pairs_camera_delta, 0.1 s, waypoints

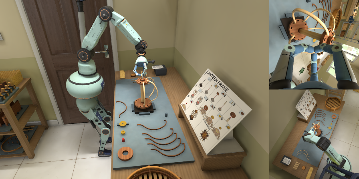R 55 -100 1314, 1 96 -29, -52 -24 -82, 4, tips 0 -9 131, 7 2 131, -12 7 133. Base. Camera 851, -5 -85 -52

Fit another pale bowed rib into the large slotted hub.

position x=+0 y=+0 z=+0 grip=-4 thumb thumb_x=+0 thumb_y=+6 thumb_z=-6 index index_x=-5 index_y=+2 index_z=-1 middle middle_x=+11 middle_y=-7 middle_z=-8 | base forward=+0 left=+0 turn_left=+0.0
